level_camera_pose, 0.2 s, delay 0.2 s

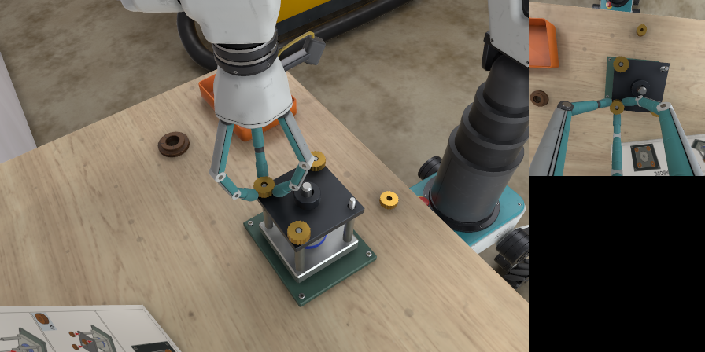R -36 467 348, 0 100 0, 11 0 -99, 22, tips 0 -17 199, 15 8 199, -15 9 199. Camera 594, -6 79 61, 100 8 0
R491617337500600500511500401022t500500500i500500500m500500500

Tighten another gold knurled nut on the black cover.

R491616337501600500537500407022t500499500i501500500m499501500
